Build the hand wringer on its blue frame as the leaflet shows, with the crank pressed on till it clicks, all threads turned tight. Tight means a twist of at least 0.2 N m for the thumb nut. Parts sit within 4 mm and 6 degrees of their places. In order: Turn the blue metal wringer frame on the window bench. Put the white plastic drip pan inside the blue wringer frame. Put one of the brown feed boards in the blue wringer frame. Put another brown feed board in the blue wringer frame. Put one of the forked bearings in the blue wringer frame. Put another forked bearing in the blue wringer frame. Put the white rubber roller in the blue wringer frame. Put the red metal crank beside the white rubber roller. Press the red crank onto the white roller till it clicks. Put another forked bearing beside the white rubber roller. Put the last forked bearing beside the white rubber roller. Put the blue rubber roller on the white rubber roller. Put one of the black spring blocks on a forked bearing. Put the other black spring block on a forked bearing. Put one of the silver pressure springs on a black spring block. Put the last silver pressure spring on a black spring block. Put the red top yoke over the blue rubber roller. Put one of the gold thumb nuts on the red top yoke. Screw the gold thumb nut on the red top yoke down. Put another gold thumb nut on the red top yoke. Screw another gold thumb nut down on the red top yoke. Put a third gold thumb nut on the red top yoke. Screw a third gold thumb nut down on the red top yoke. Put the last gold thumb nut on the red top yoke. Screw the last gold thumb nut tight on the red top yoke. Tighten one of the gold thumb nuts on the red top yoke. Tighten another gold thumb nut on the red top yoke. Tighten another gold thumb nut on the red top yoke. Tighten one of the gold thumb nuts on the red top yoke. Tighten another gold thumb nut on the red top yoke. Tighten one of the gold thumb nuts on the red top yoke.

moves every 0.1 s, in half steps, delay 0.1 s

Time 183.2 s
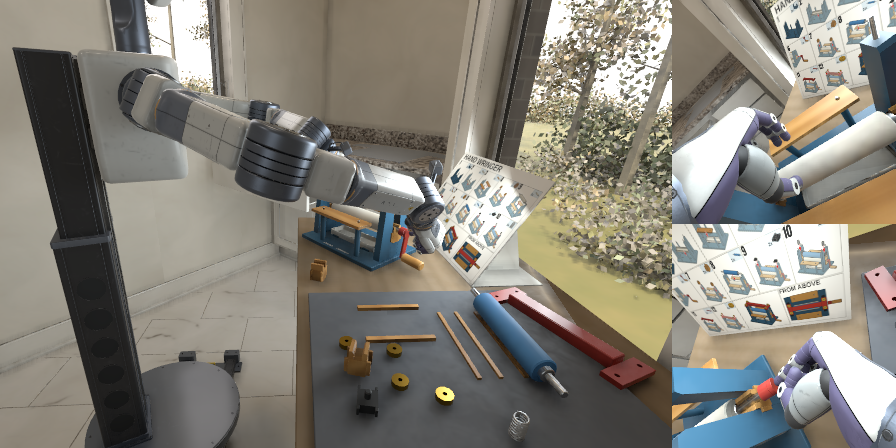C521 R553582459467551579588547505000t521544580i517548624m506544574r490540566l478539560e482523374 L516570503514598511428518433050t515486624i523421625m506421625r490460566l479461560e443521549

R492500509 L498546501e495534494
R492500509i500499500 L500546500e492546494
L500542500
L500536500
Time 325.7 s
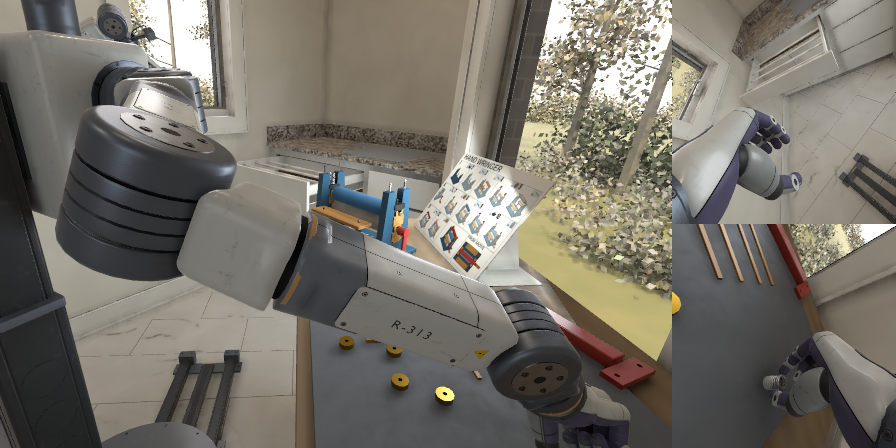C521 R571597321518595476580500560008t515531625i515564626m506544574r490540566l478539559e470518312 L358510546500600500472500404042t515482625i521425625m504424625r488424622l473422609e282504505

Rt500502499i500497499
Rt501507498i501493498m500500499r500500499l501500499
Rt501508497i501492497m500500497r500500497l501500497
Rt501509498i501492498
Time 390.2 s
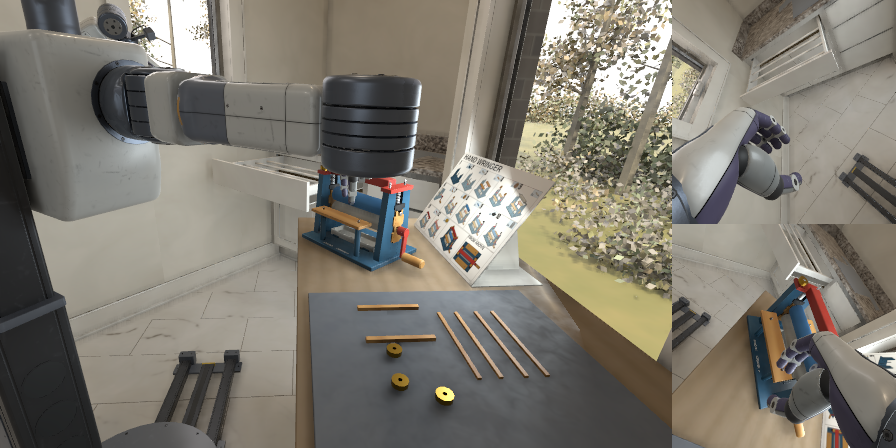C521 R514558444500600500490500599038t515520624i523573625m506574625r490540566l478539559e506509338 L358510546500600500472500404042t515482625i521425625m504424625r488424622l473422609e282504505

R528550392
R529548393500504500500
R530550392e428506438
R530550392e430514446
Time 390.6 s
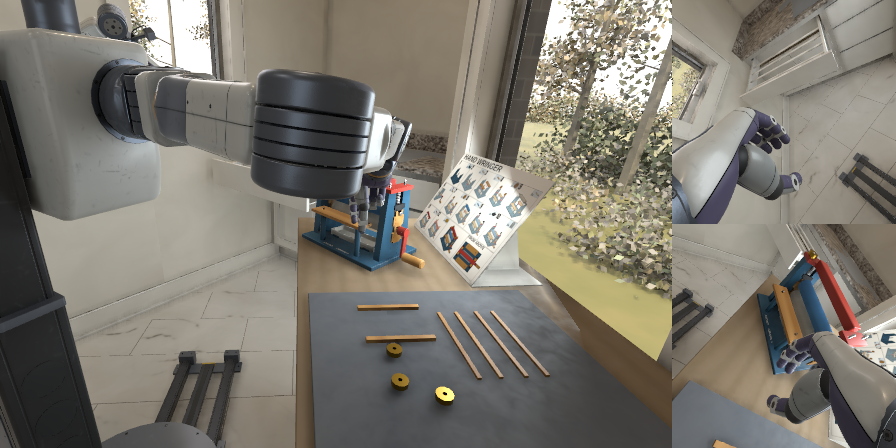C521 R519567424500600500492500600038t515520624i523573625m506574625r490540566l478539559e492509324 L358510546500600500472500404042t515482625i521425625m504424625r488424622l473422609e282504505

R530550392498502501500
R529548393
R529550391500504500500
R528550392
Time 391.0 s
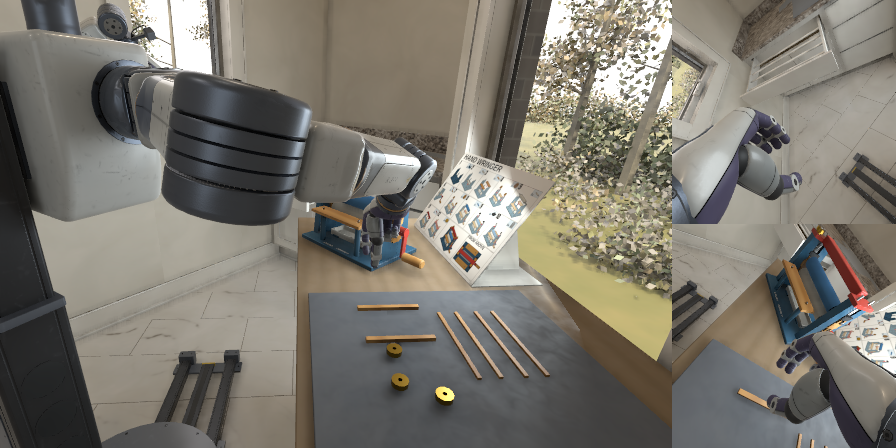C521 R524577404499600500493500600038t515520624i523573625m506574625r490540566l478539559e480512316 L358510546500600500472500404042t515482625i521425625m504424625r488424622l473422609e282504505

R529548393
R527546398497502500500e460522483
R526544406
R522536425500502500500
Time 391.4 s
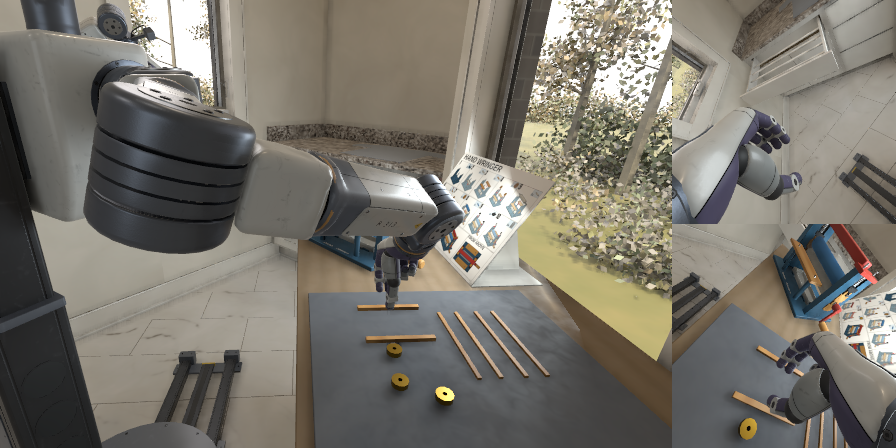C521 R530586384500600500495500600038t515520624i523573625m506574625r490540566l478539559e472516312 L358510546500600500472500404042t515482625i521425625m504424625r488424622l473422609e282504505

R514524447500502500500
R507512474
hold
R502500499
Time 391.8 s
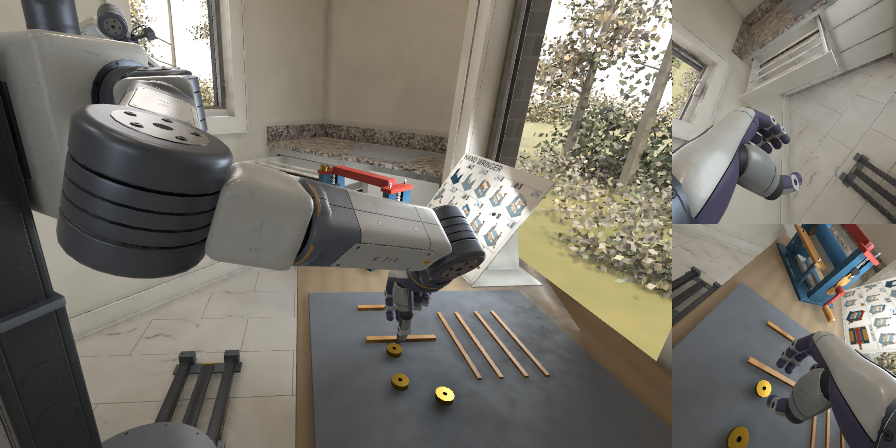C521 R532590374500600500496500600038t515520624i523573625m506574625r490540566l478539559e470518312 L358510546500600500472500404042t515482625i521425625m504424625r488424622l473422609e282504505

hold
hold
R500510500500508500500
R497522500500520500500
R497534500500530500500
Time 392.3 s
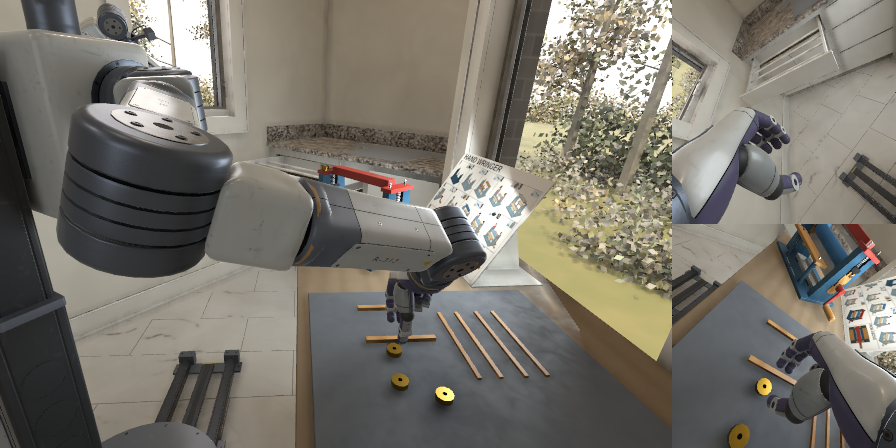C521 R532591374499600500499500600038t515520624i523573625m506574625r490540566l478539559e469518311 L358510546500600500472500404042t515482625i521425625m504424625r488424622l473422609e282504505

R497538500499534498500
R497542500499526498500
R497544500500516500500
R500530500
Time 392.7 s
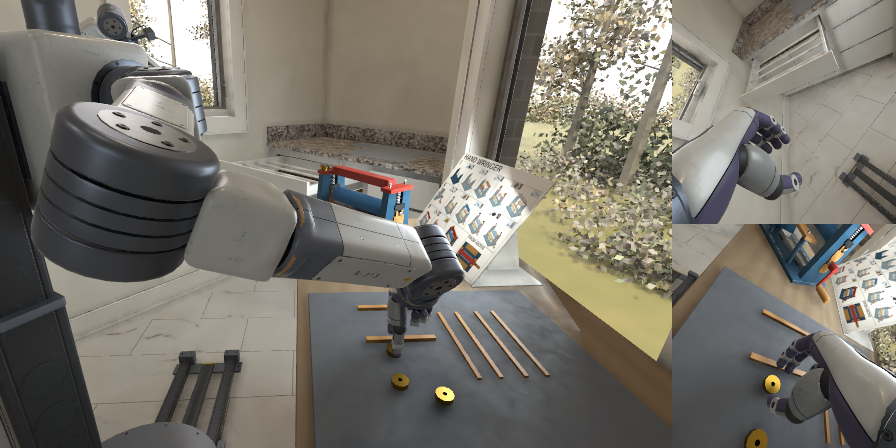C521 R531599374500600499518501598038t515520624i523573625m506574625r490540566l478539559e467519311 L358510546500600500472500404042t515482625i521425625m504424625r488424622l473422609e282504505

R500514500
R500504500
Ri501503501
Ri501504501
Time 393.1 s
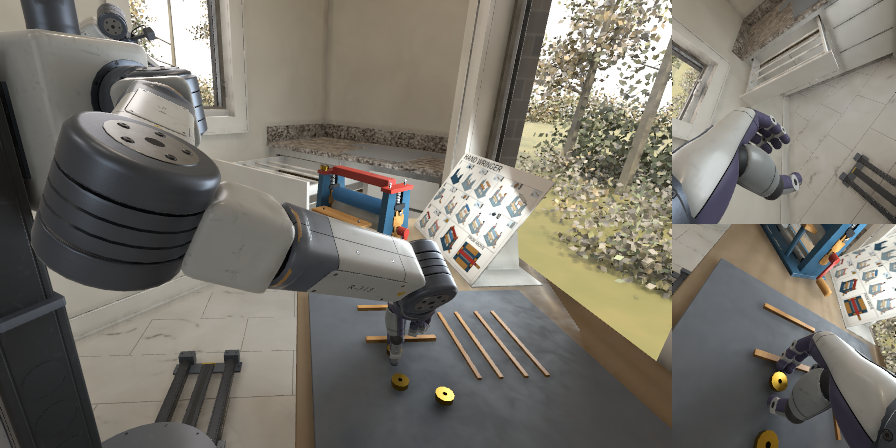C521 R531601374500600500519500598037t515520624i523570625m506574625r490540566l478539559e467520311 L358510546500600500472500404042t515482625i521425625m504424625r488424622l473422609e282504505

Rt500506500i501498501m500495500
Rt500505500i500497501
Rt500505500m500495500
Rt500504500i500495500m500495500
Rt500504500i500494500m500495500
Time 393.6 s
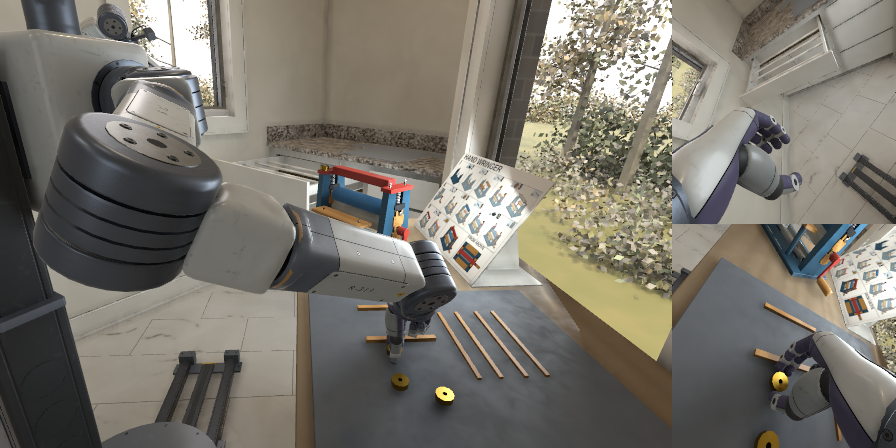C521 R531601374500600500519500598026t515526624i523567626m506567625r490540566l478539559e468520311 L358510546500600500472500404042t515482625i521425625m504424625r488424622l473422609e282504505

Rt500504500i500494500m500495500
Rt500499500i500499500m500495500
Rt500501499i500498499m500499499
Rt500508498i500496498m500498498l501500499
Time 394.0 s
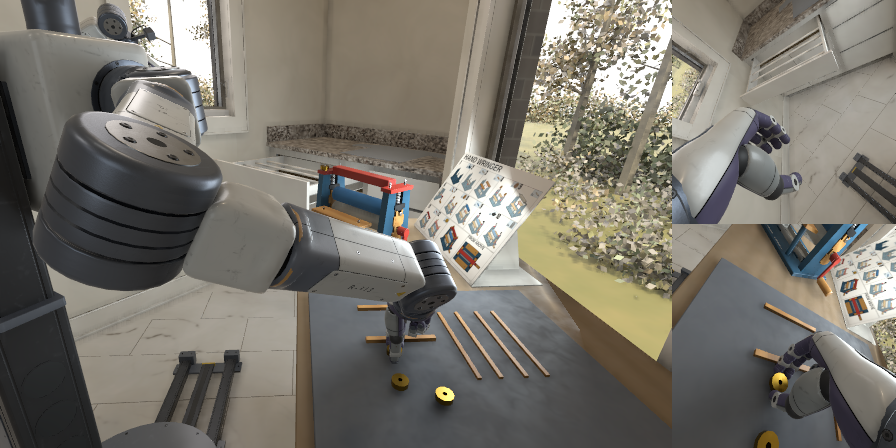C521 R531601374500600500519500598022t515526625i524563626m506563626r490540566l478539559e468520311 L358510546500600500472500404042t515482625i521425625m504424625r488424622l473422609e282504505

Rt501514497i499494498m500497498r500500497l501500497
R500492500t501512498m500496499
R500480500r500500497l501500497
R500466500m500495498r500500497l501500498
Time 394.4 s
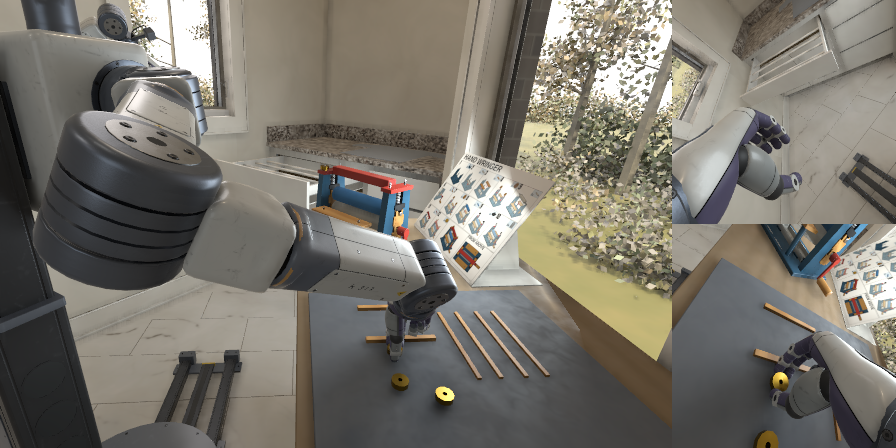C521 R531600374500600500519500598019t515529624i524563625m506564625r490540563l479539556e467519311 L359510546500600500472500404042t515482625i521425625m504424625r488424622l473422609e282504505

R500456500t501510497i499494499l501500498
R500454500t501511497r500500497l500500498
R500458500i499493498l500500498
R500472500r500501497l500500498
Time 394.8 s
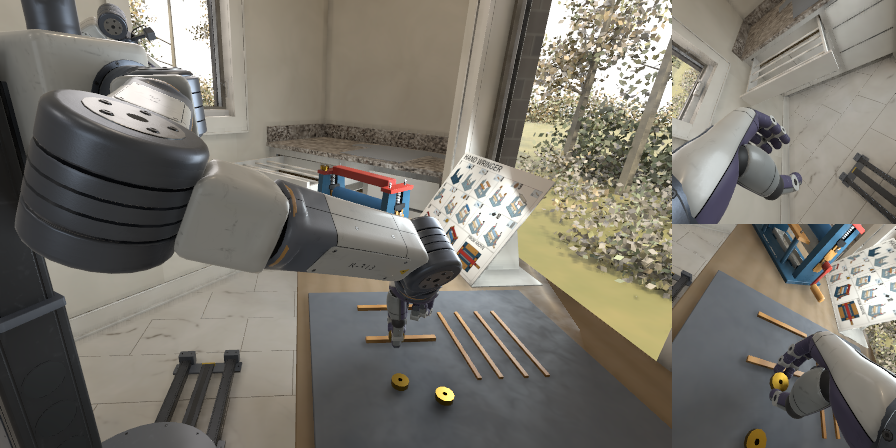C521 R532592374500600500519500598019t515529624i524562626m507564625r490540560l479539554e466515310 L358510546500600500472500404042t515482625i521425625m504424625r488424622l473422609e282504505

R498486501m499494498l500501498
R500496500t502513496
Rr499501498
Ri499493498l500501499
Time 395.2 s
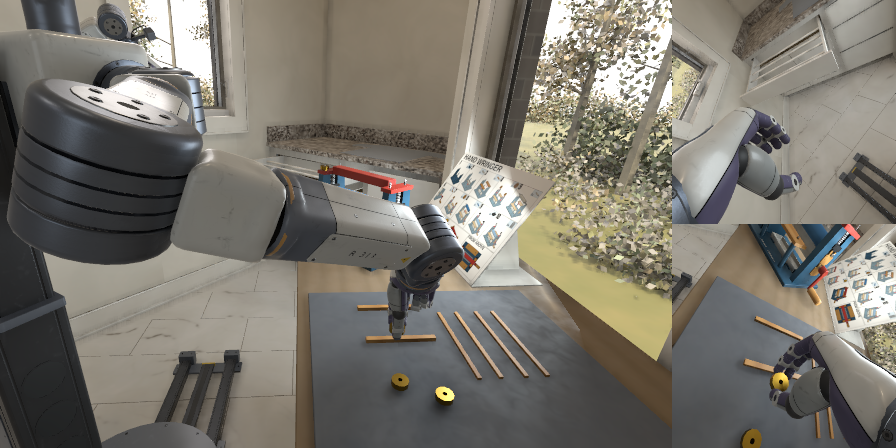C521 R531590374500600500519500598019t515529624i524562625m506563625r490541557l479540552e465514310 L358510546500600500472500404042t515482625i521425625m504424625r488424622l473422609e282504505

R500498503r500501499
R504488520500502500500
R508474545r500502499l500501500
R513460575500504500500
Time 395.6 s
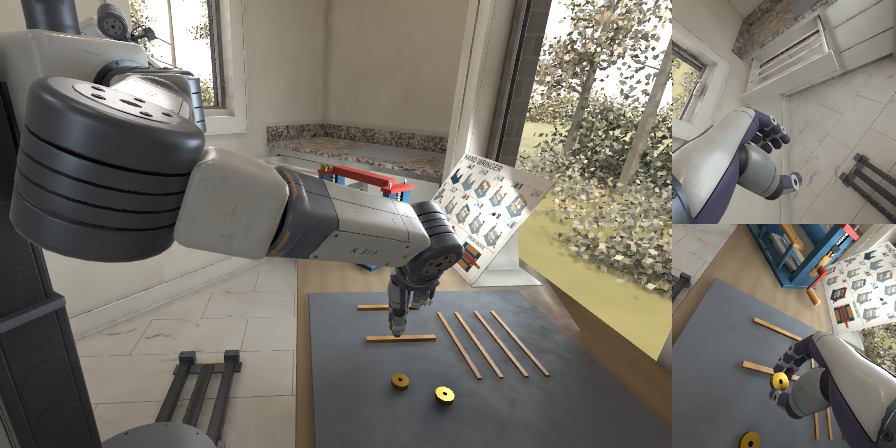C521 R532588378500600500520500598019t515529624i524562625m506563625r490542556l478541551e467513310 L358510546500600500472500404042t515482625i521425625m504424625r488424622l473422609e282504505

R516448595500504500500e556474521
R518442607500506500500e564478528
R518440610e569478534 Le499498498
R518440610501506502500e570478541
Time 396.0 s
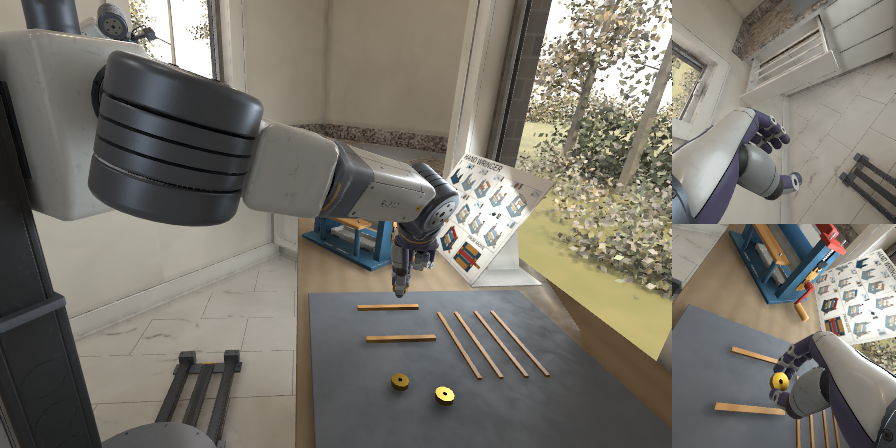C521 R535578396500600499523501597019t515529624i524562625m506563625r490543556l478542551e479508315 L358510546499600500472500404042t515482625i521425625m504424625r488424622l473422609e282504505

R516442608501506502500e572484544
R519440608501506502500
R519440608502506499500t501513497i498492498
R519440608502506499500
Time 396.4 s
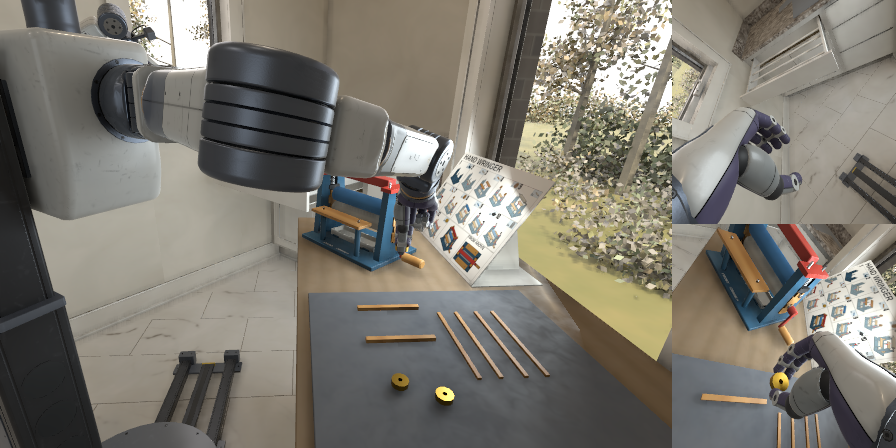C521 R539566417499600500526500596019t515529624i524562626m506563625r490543556l478542551e493506324 L359510546500600500472500404042t515482625i521425625m504424625r488424622l473422609e282503505

R518440607500506500500t501513496
R518440607501506502500i499492497
R518440610
R519440608501504502500
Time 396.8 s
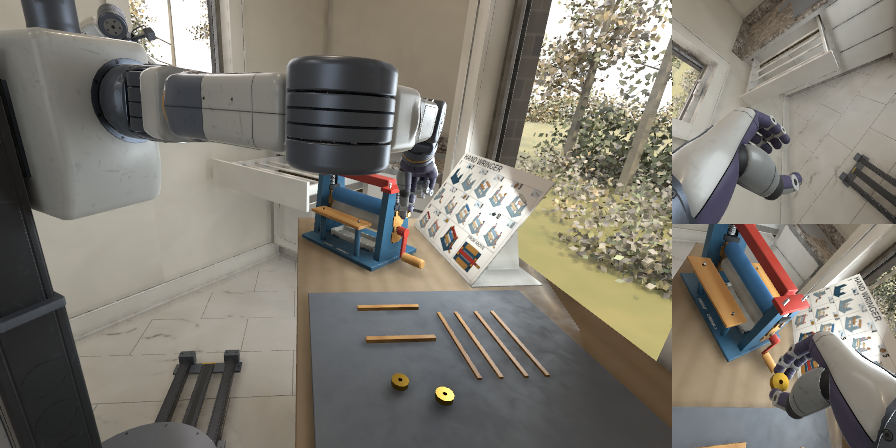C521 R542555437499600501530500595018t515529624i524562625m506563625r490543556l478542551e506506338 L358510546499600500472500404042t515482625i521425625m504424625r488424622l473422609e282503505

R519440608500506500500
R518440607500506500500
R518440607502506499500
R518440607502506499500
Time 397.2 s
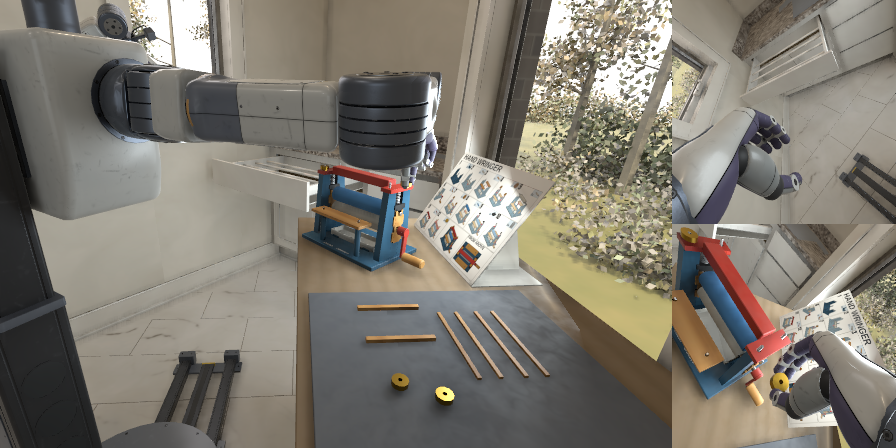C521 R546544458498600501533500594018t515529624i524562625m506563625r490543556l478542551e517507356 L358510546499600500472500404042t515482625i521425625m504424625r488424622l473422609e282503505

R517446605500506500500
R515476591500504500500
R512510568
R508540535500502500500
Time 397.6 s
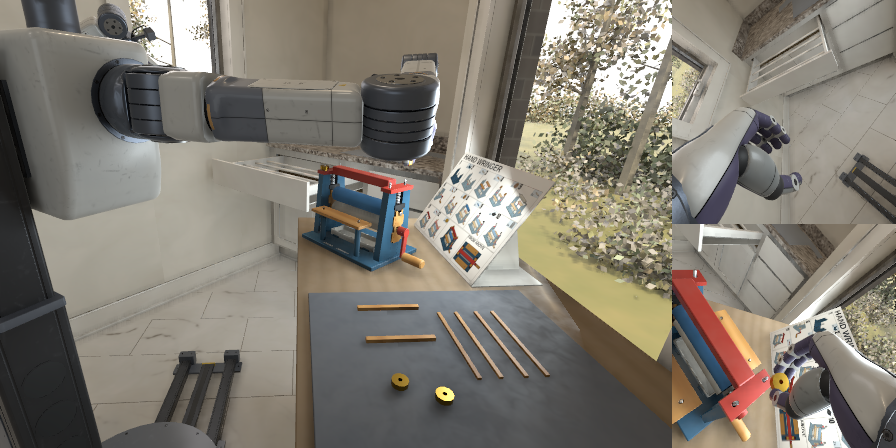C521 R549538475498600501536500593018t515529624i524562625m506563625r490543556l478542551e523507374 L358510546499600500472500404042t515482625i521425625m504424625r488424622l473422609e282503505

R502544512
R502532499
R499514498
R500502500502500499500
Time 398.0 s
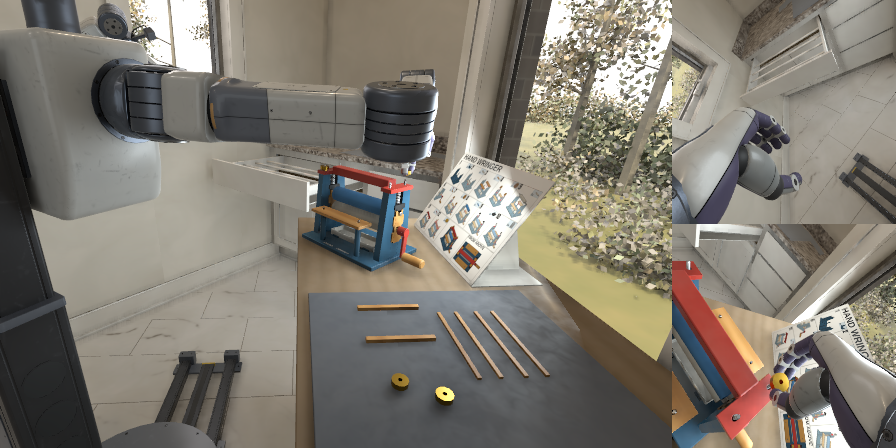C521 R550544477498600501536500593018t515529624i524562625m506563625r490543556l478542551e523508375 L359510546500600500472500404042t515482625i521425625m504424625r488424622l473422609e282503505

hold
hold
hold
R500504500
R500508500
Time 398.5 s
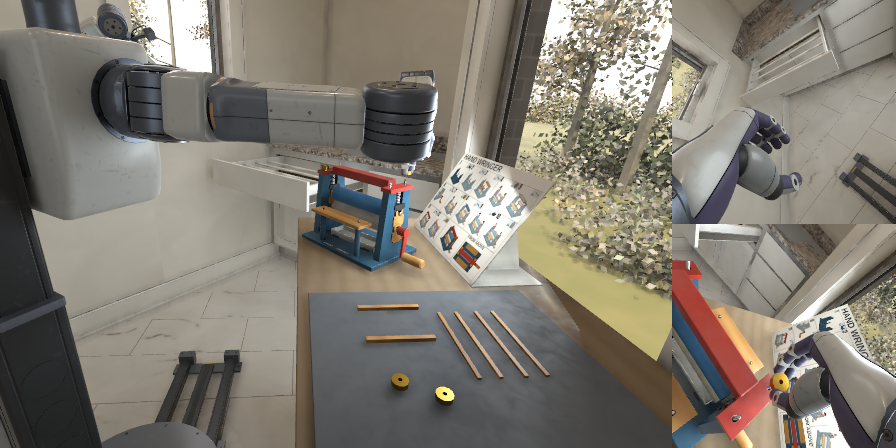C521 R549545477498600501536499593018t515529624i524562625m506563625r490543556l478542551e523508375 L358510546500600500472500404042t515482625i521425625m504424625r488424622l473422609e282503505

R500514500
R500514500500502500500
R500514500
R500514500
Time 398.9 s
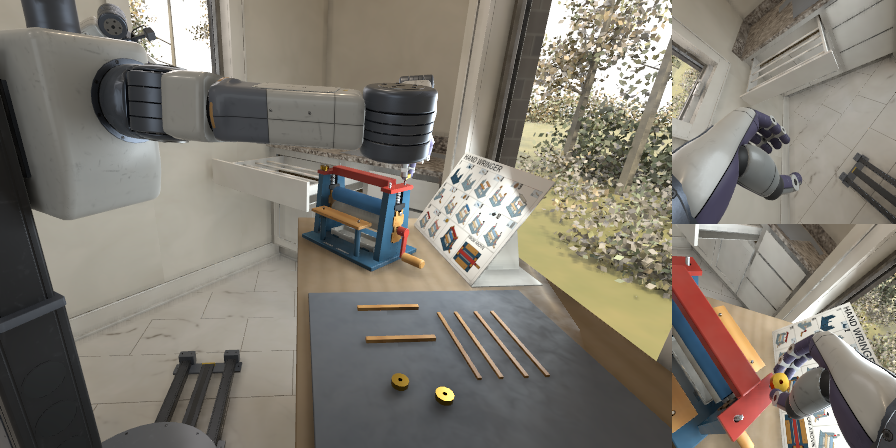C521 R549547477498600501537500593018t515529624i524562625m506563625r490543556l478542551e523509374 L358510546500600500472500404042t515482625i521425625m504424625r488424622l473422609e282503505

R500514500
R500514500e502496499
hold
hold
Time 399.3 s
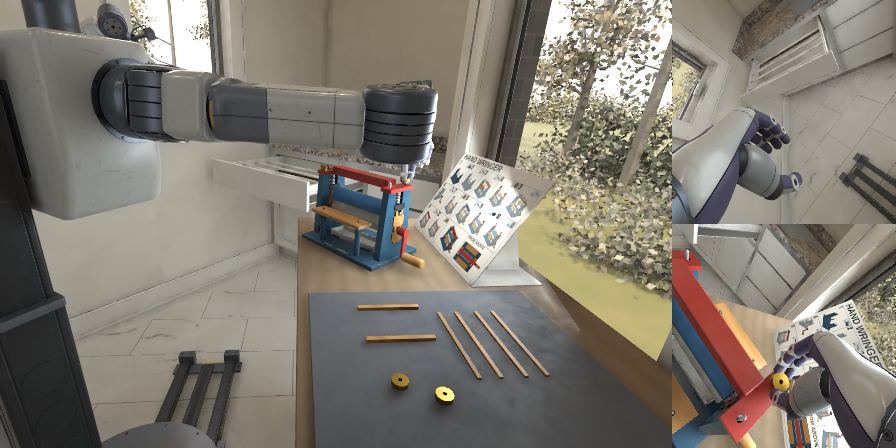C521 R549550477498600501537500593018t515529624i524562625m506563625r490543556l478542551e523508374 L359510546500600500472500404042t515482625i521425625m504424625r488424622l473422609e282503505

hold
Rt500510497i499494498m500495498
Rt500503499i500498499m500498499
Rt500499500i500501500m500501500
Rt500497500i500503500m500503500
Rt500495500i500505500m500505500
Rt500496500
Rt500498500i500504500m500503500r500499502l500499501
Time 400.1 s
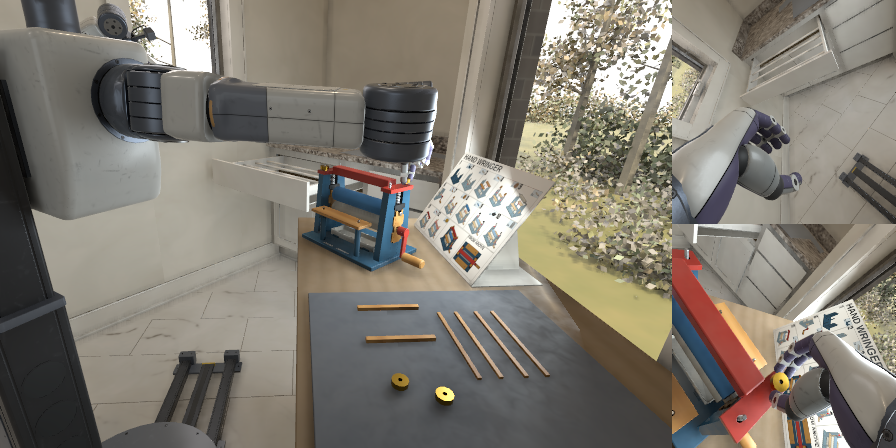C521 R549550477498600501537500593027t515525624i524566625m506568625r490543556l478542551e523508374 L358510546500600500472500404042t515482625i521425625m504424625r488424622l473422609e282503505

Rr500496504l500500503
R496500498r500499505l500499504
R475500492499498498500r500499503l501497504
R459500487497496497500m501500500r500501504l501498505
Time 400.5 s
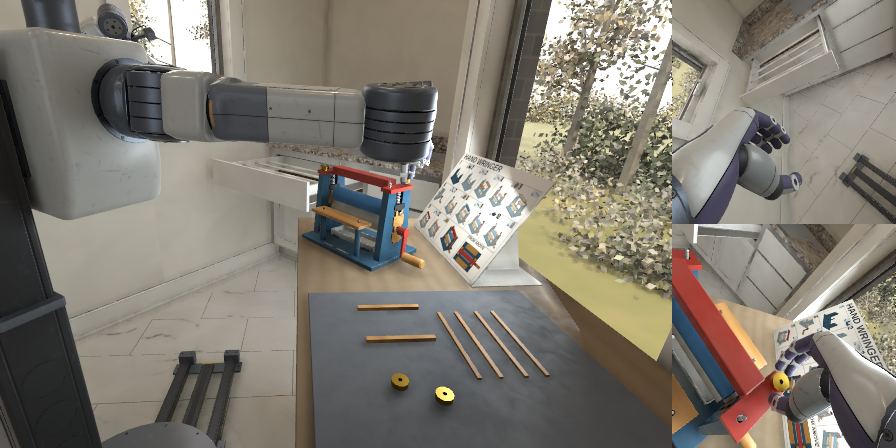C521 R549550477498600501537500593031t514524624i524569625m506569625r490541560l478541554e522508373 L358510546500600500472500404042t515482625i521425625m504424625r488424622l473422609e282503505

R480500485497496497500
R517500486r500500503
R548500476m500493498r500500502
R555502476m499491498
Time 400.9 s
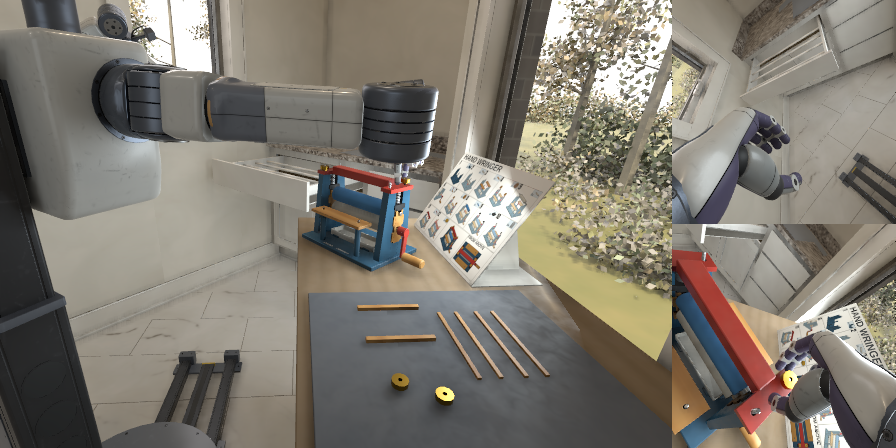C521 R547549475500600500535500594034t514524624i524569625m508576627r490541564l479539559e522508372 L358510546500600500472500404042t515482625i521425625m504424625r488424622l473422609e282503505

R545502504i499499500m499491498r500499501
R527502540i498494499m499497499r500499501
R495500548i499494499m500501500
R473500533i500499500m500503501l500500501
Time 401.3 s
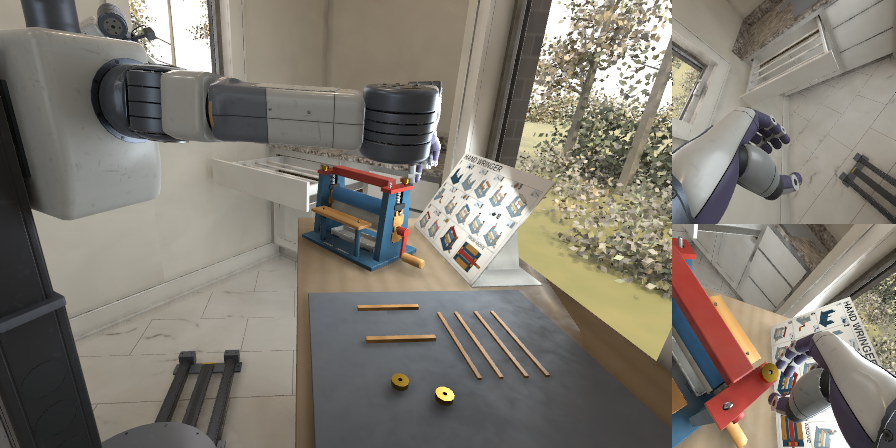C521 R554550477500600500535500594030t514524624i524570625m506567624r490540565l479539559e523509377 L359510545499600500472500404042t515482625i521425625m504424625r488424622l473422609e282503505

R463500518
R460500515t505503500
R457500491t507506500
R459500466t507508500
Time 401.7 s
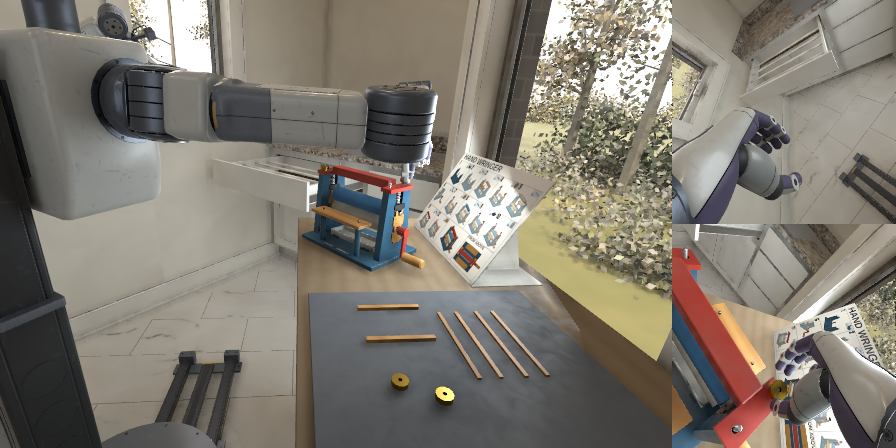C521 R548550480500600500535500594036t512519624i524569625m506570625r490540566l478539560e523509377 L359510545499600500472500404042t515482625i521425625m504424625r488424622l473422609e282503505

R491500458t503504500
R529498469t499500500
R552500475
R558502476m499493498
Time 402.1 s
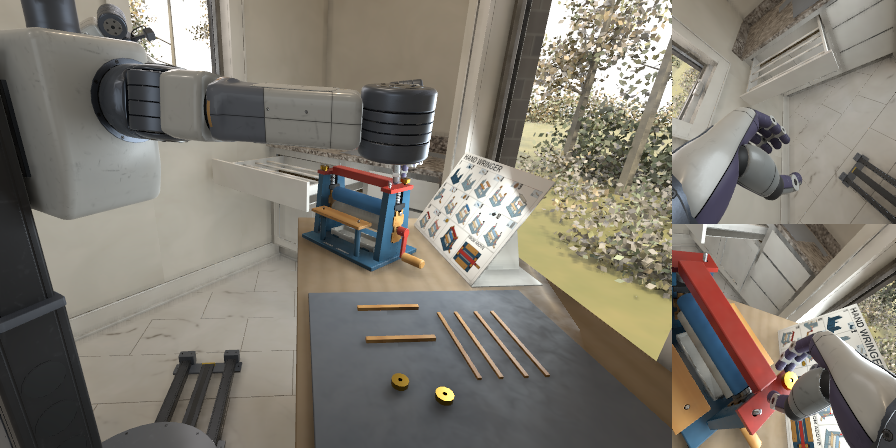C521 R547549475500600500535500594033t516525624i524569625m507576627r490540566l478539560e522509372 L358510546500600500472500404042t515482625i521425625m504424625r488424622l473422609e282503505

R543504506m499493498e504494520 Le502500499
R526502538
R495500548i499495499m500501500
R474500532i500499500
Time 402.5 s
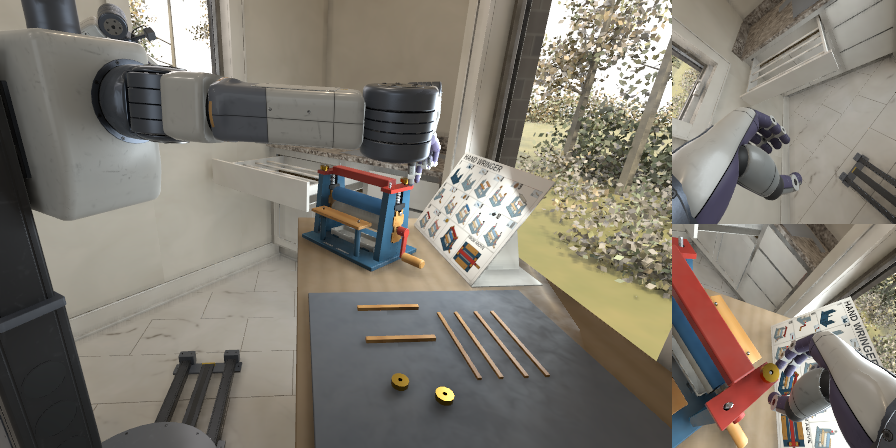C521 R554550477500600500535500594030t515524624i524570625m506568625r490540566l478539560e523508377 L359510546499600500472500404042t515482625i521425625m504424625r488424622l473422609e282503505

R464502519
R460500515t505503500
R457500491t507506500
R458500465t507508500
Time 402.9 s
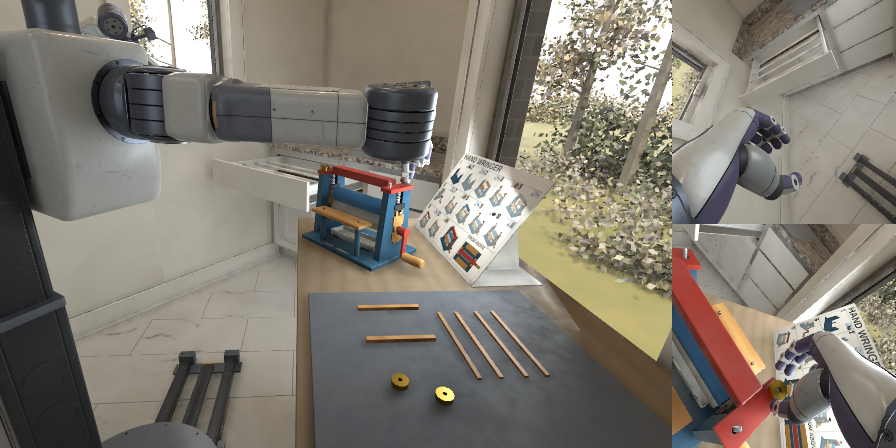C521 R548550480500600500535500594036t513519625i524569625m506570625r490540566l478539560e523508377 L359510545499600500472500404042t515482625i521425625m504424625r488424622l473422609e282503505

R491502458t502504500
R527500467t499500500
R552500475
R558502476m499494499
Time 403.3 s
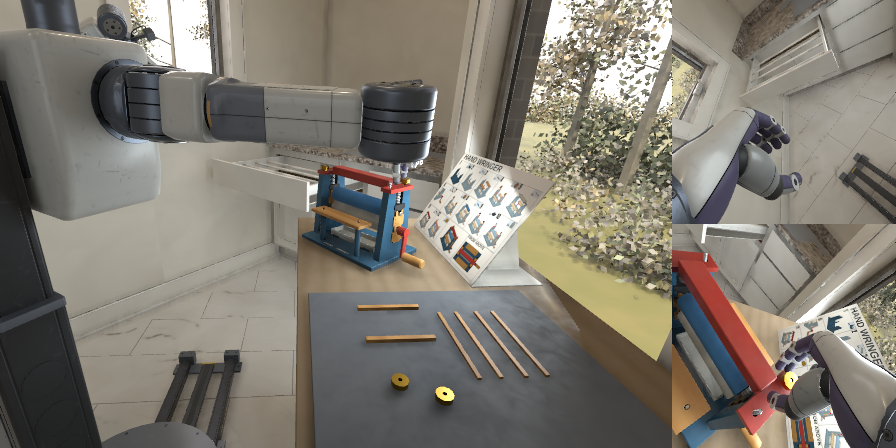C521 R547550475500600500535500594033t516525625i524570626m507576626r490540566l478539560e522508372 L358510546500600500472500404042t515482625i521425625m504424625r488424622l473422609e282503505

R545502507m499492499
R527502540m500497500
R497500547i499495499m500500499
R474500532i500499500m500501500
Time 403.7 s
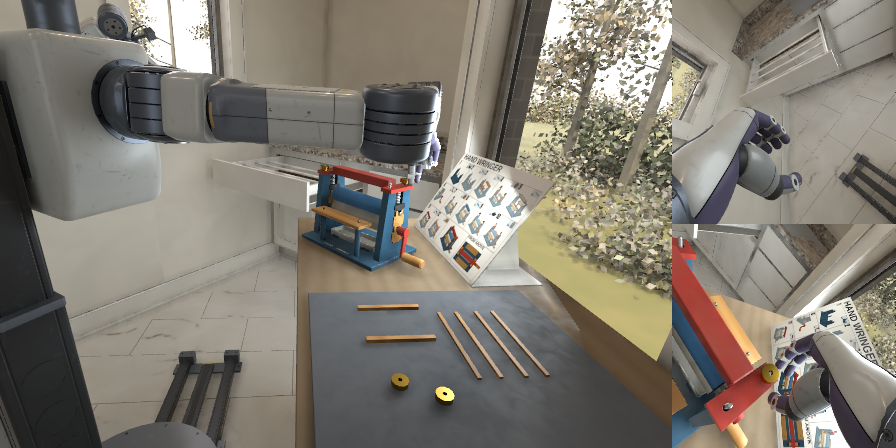C521 R554550477500600500535500594030t515524624i524570626m506569625r490540566l478539560e523509377 L359510545499600500472500404042t515482625i521425625m504424625r488424622l473422609e282503505

R463500518m500501500
R459500516i500501500e503494503
R454500491t507506500
R459498466t507508499
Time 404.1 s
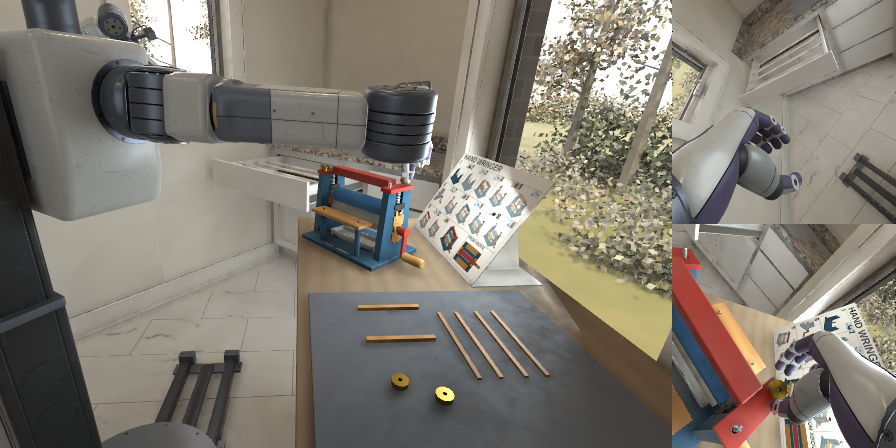C521 R548550480500600500535500594036t512519625i524570625m506570625r490540566l478539560e523508377 L359510545499600500472500404042t515482625i521425625m504424625r488424622l473422609e282503505

R491500458t503504499
R529500469t499500500
R554502474
R558504476
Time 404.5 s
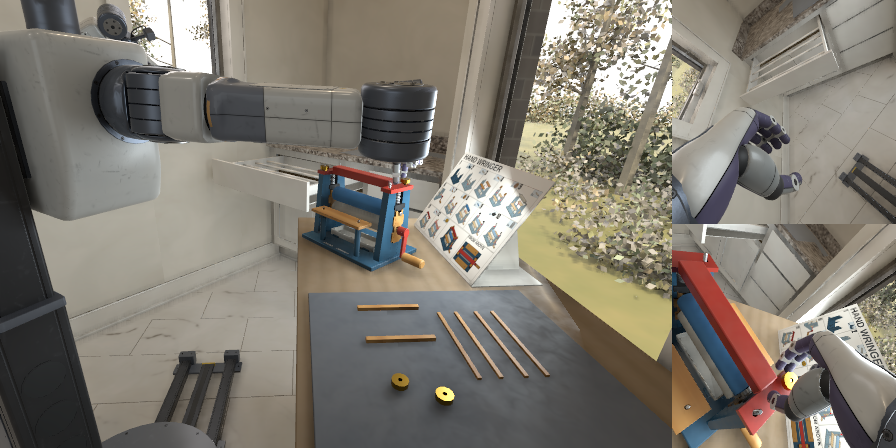C521 R547550475500600500535500594033t516525624i524570625m507576627r490540566l478539560e522508372 L358510546500600500472500404042t515482625i521425625m504424625r488424622l473422609e282503505

R543502506m499493498
R525502539i498493499
R495500548i499494499m500499500
R475500533i500499500m500501501
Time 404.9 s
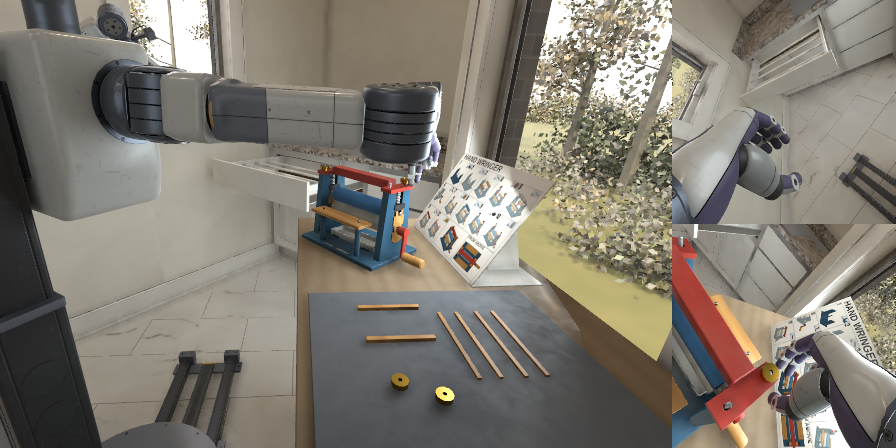C521 R554550477500600500535500594030t515524625i524570625m506569625r490540566l478539560e523509377 L359510545499600500472500404042t515482625i521425625m504424625r488424622l473422609e282503505

R464500519
R460498515m500501500
R454498491t507506500
R459498466t507508499
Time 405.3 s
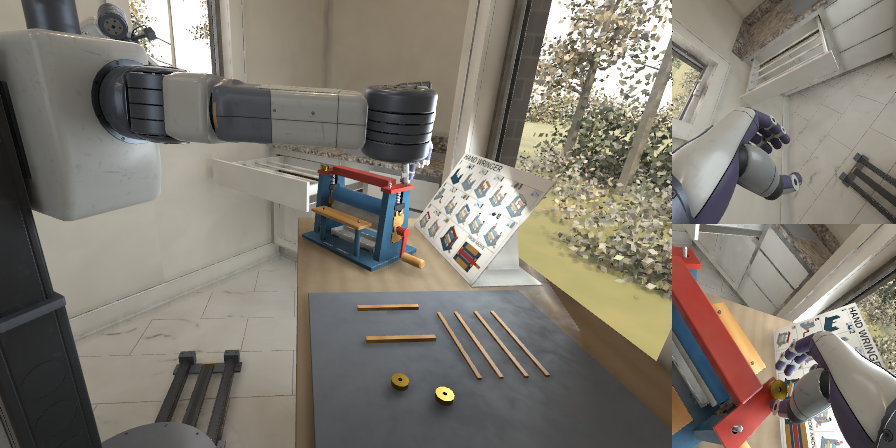C521 R548550480500600500535500594036t512519625i524569625m506570625r490540566l478539560e523509377 L359510545499600500472500404042t515482625i521425625m504424625r488424622l473422609e282503505

R491500458t503504499
R529500469t499500500
R552502475
R558504476m499493499
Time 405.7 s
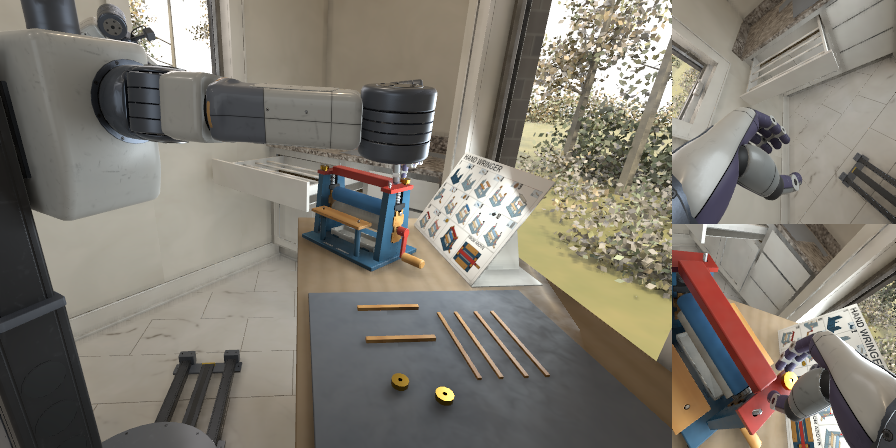C521 R547550475500600500535500594033t516525624i524569625m507576626r490540566l478539560e522509372 L358510546500600500472500404042t515482625i521425625m504424625r488424622l473422609e282503505

R543504506m499493499e507496521
R526502538i498494499e510496546
R495500548i499495499m500501500e508498545
R474500532i500499500e505498519
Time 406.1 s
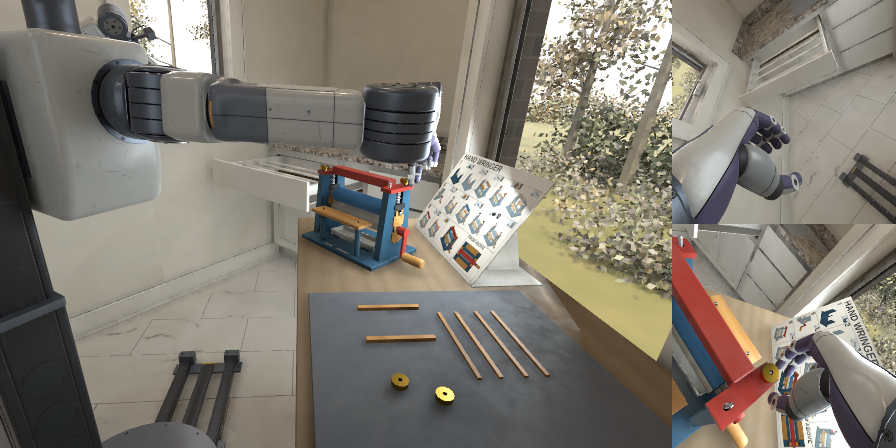C521 R554550477500600500535500594030t515524625i524570625m506568625r490540566l478539560e523508377 L359510546499600500472500404042t515482625i521425625m504424625r488424622l473422609e282503505

R464500519
R460498515t504503500
R457500491t507506500
R458500465t507508499
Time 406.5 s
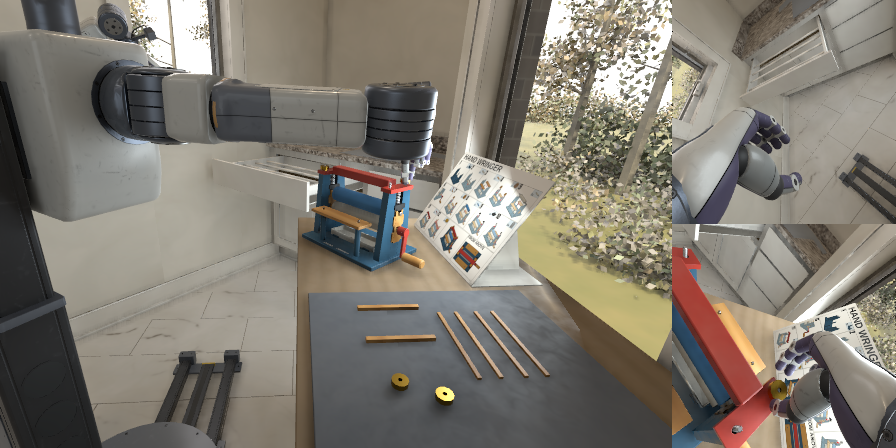C521 R548550480500600500535500594036t512518625i524569625m506570625r490540566l478539560e523508377 L359510545499600500472500404042t515482625i521425625m504424625r488424622l473422609e282503505

R491502458t503504499
R529500469t499500500
R552500475m500497499
R558502476m499493498
